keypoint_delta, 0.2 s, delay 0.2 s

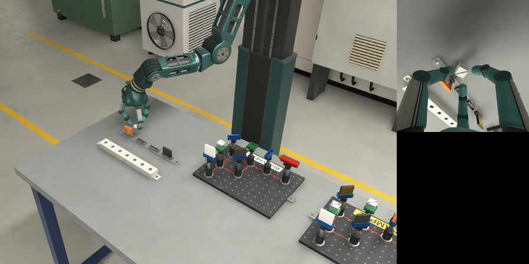R -217 876 1264, 0 100 0, 99 0 -15, 41, tips 0 -29 152, 25 15 152, -25 14 152. Base. Camera 1768, 1 59 81, 100 -2 0

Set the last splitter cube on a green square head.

R500519500495500500504500499t500500500i500500500m500500500
